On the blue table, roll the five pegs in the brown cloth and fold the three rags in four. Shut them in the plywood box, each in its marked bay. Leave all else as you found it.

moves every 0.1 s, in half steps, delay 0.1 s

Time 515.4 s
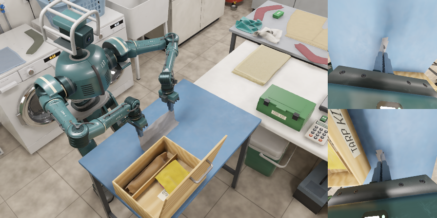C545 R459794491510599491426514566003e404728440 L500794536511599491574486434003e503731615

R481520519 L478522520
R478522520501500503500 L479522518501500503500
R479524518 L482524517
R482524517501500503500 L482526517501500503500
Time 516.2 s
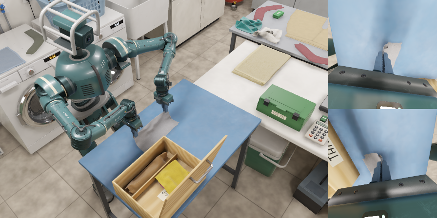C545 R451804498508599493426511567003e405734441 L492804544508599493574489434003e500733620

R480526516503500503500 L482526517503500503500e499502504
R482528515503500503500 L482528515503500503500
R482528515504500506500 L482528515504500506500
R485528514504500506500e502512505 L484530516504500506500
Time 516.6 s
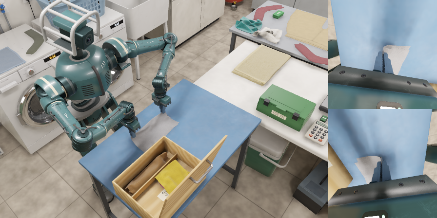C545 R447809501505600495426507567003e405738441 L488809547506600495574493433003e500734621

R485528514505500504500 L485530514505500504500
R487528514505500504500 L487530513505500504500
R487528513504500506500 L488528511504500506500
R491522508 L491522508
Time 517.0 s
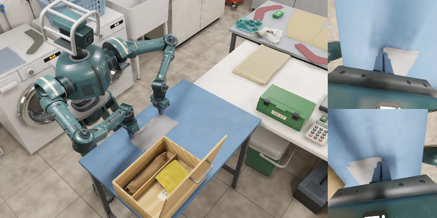C545 R444815504502600499426502567003e405741442 L485815550502600499575498433003e500736620

R494514504501500503500 L494514504501500503500
R497506501502500501500
hold
L500500500
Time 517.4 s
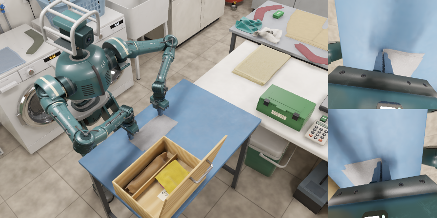C545 R442818505500600500426500567003e405743443 L484818551500600500575500433003e500737620

hold
R500500500500500500506 L500500500500500500506
R499500502 L497500501
R497500503501500503513 L497500503502500501511
R496500505 L496500505
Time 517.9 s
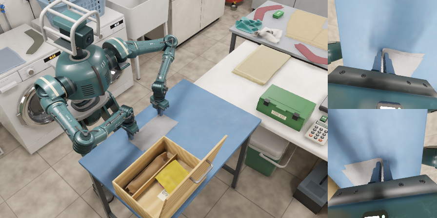C545 R442818505500600500426500567008e405743443 L483818551500600500575499433008e500737620

R496500505502500501509 L494500504501500503509
R494500504502500501500 L494498504501500503500
R494500504501500503510 L494498504501500503510
R494500504501500503500 L494498504501500503500
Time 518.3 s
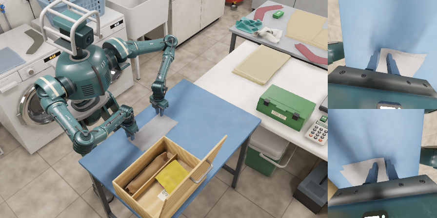C545 R441818506499600501426499567025e405744443 L482818552499600501575501433025e500737620

R496500505502500501507 L494500506503500503507
R496494505 L494496504
R496488505501502503500 L495488502502502501500
R497480503 L497480501
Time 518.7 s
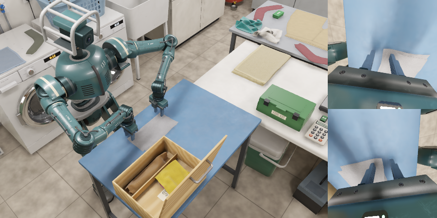C545 R441817507498600502426497567041e405744443 L481817553497600503575504433041e500737620

R500474500500504500503 L500474500500504500503
R501474498 L502474501500504500500
R500478500500504500500 L500478500500504500500
R499488502 L500486500
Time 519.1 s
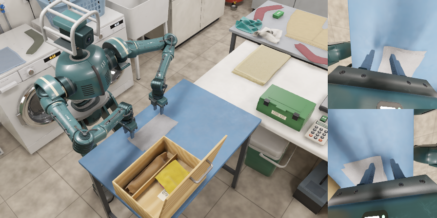C545 R440813507498600502427497568044e405742442 L481813553498600503573504432044e500735621

R500494500 L500494500
hold
hold
R502498501500504500500 L503498497500504500500
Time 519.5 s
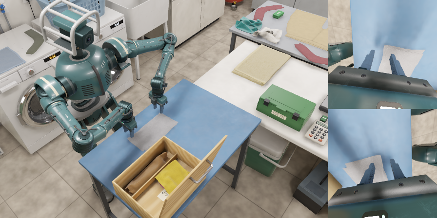C545 R440811507497600502428496569044e405741442 L481811553497600503572504431044e499735622

R501494503498512499500 L506494494498510499500
R503488503498522499500 L512486489497520497500
R502482505497530497500 L517482487497526497503
R502480505497534497500 L518478485499532497500
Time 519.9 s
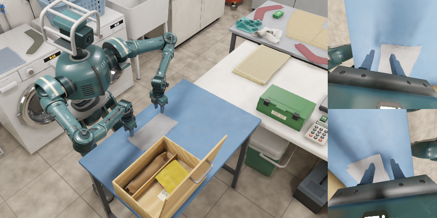C545 R441809508498600502436497577044e405741442 L483809552499600501565502424044e500734622

R504480506497536497503 L518478483498534499500
R507484504498536499500 L519482481496536499500
R508488507498536499500 L519488481498534499500
R510492508498536499500e509496505 L518492479498536499500
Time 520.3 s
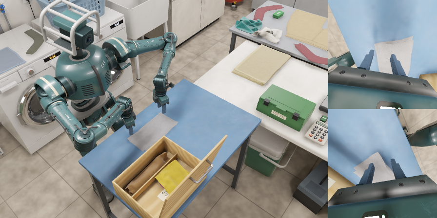C545 R442805509500600500458500591047e406740443 L487805548500600500544500410047e500733620

R510494508499536497500 L517494476500536500500
R510496508501536498500 L517496476501538498500
R509496510501536498500 L517496476501538498503e511494474
R510496508500534500500 L516496478500538500500e509492480
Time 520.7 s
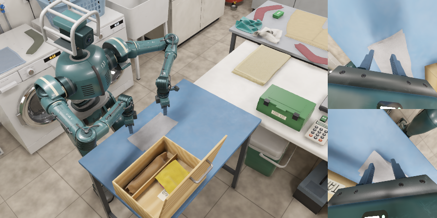C545 R444804511501600499483501598047e408740445 L490804543500600500519500402047e502733616

R509496510498536499503 L518496479500536500500e508492482
R509496510499536497500 L516498478500536500500
R509496510499536497500 L517498476500538500500
R512496508501534498500 L513496475500538500500
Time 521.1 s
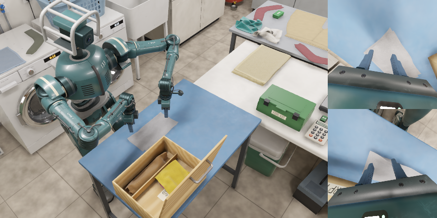C545 R446803513502600498509502600050e410741447 L494803539500600500492500400050e504732612

R515498511501534498500 L507498473500536500500
R518500515499536497500 L500500468501536503500
R519500517499538497500 L497500465501536504500
R521502518501538496500 L493502464501538504500
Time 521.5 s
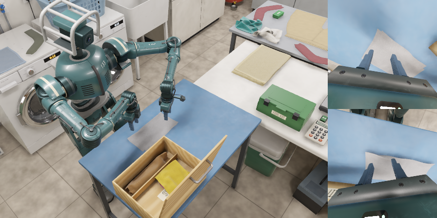C545 R449803515503600497534502594050e412743450 L495803533498600501466500406050e506732606

R521502518501536496500 L491502463503538503500
R521502518499534497500 L490502463503536503500
R525502519499534497500 L488502462501534504500
R529504527499528497500 L480504459501526504500
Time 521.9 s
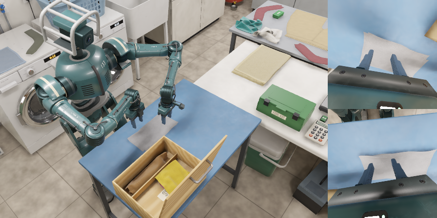C545 R454803519504600496557501582050e415745454 L493803525496600503443500418050e508733597

R531506532501518498500 L471506456501518503500
R535506535501508498500e526498541 L460506455e501502441
R536506536 L460506457500504500500
R530504529 L467504466
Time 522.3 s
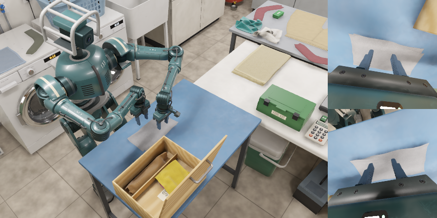C545 R460804526505600495567500575050e420746462 L487804516495600505434500425050e508734586

R519504519500500500500 L478506478
R509502510 L489502490
hold
L500500500
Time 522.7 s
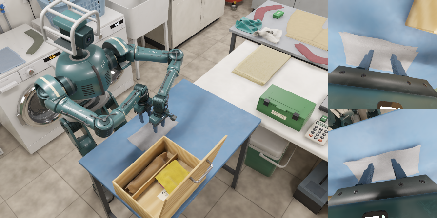C545 R464805529505600495567500575050e423746467 L483805512495600505433500426050e508735579

hold
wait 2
R500512494 L502512501
R499524489 L506524500
R501534485 L509534499
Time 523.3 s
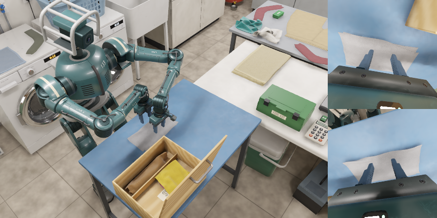C545 R464807529505600495566500575050e423747467 L483807512495600505433500426050e508735579

R501538485 L509536499
R500536487 L506534500
R501528492 L504528499
R499520496 L503522499
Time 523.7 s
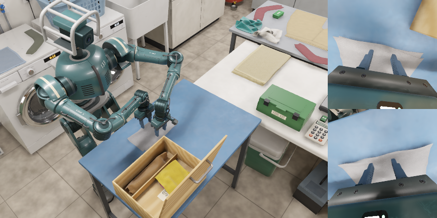C545 R464814526505600495566500575050e421750466 L485814512495600505433500426050e508738579

R501516498 L500516500
R501514498 L500512500
R500512500 L500512500
R500512500 L500512500
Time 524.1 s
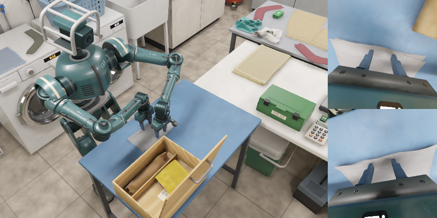C545 R464817526505600495566500575050e420752466 L485817512495600505433500426050e507740579

R500510500 L500510500
hold
L500502500
hold
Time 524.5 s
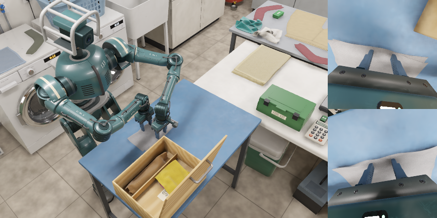C545 R464819526505600495566500575050e420753466 L485819512495600504433500426050e507741578

hold
R502502501 L500502500
R502504501 L500504500
R500506500 L500506500
R500508500 L500508500
R501508498
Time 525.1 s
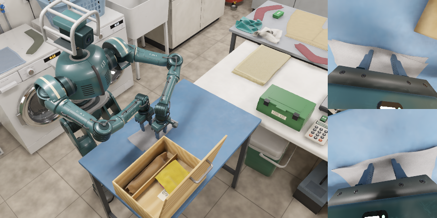C545 R464819526505600495566500575050e420753467 L485819512495600504433500426050e507742578

L500508500
R501508498502502501494 L500508500499500502494
hold
R500508500501500498500
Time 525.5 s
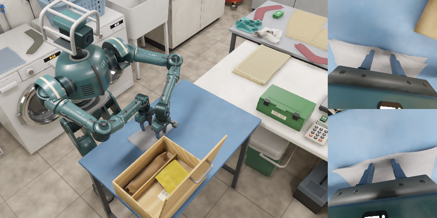C545 R464819526505600495567500574044e420753467 L485819512495600504433500426044e507742578

R500506500
R500506500500500500496 L499506502502500501496
hold
hold
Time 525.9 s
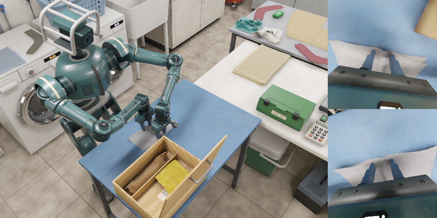C545 R464819526505600495567500575041e420753466 L485819512495600505433501425040e507742578

L499506502499500502500
R500506500501500498495 L499508502499500502496
hold
hold
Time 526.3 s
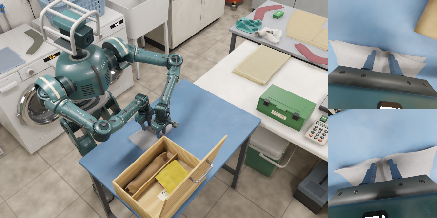C545 R464819526506600495567500575036e420753466 L485819512495600504433500425037e507742578

hold
R500508500502500501496 L500506500500500500495
hold
L499508502
R502506501
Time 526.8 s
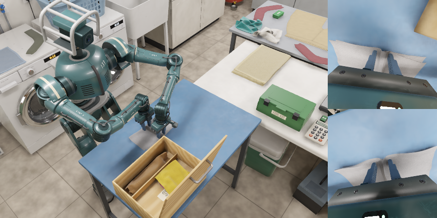C545 R464819526505600496567500575032e420754466 L485819512496600505433500425032e507742578

R502506501500500500495 L499508502501500503496
hold
hold
L500506500
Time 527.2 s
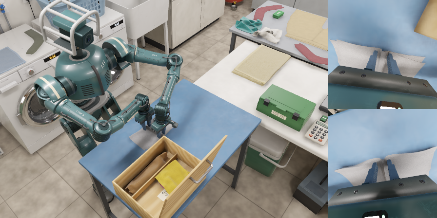C545 R464819526505600495566500575028e420754466 L485819512495600505433500425028e507742578

R501506498500500500495 L500508500500500500495
hold
hold
R501508498
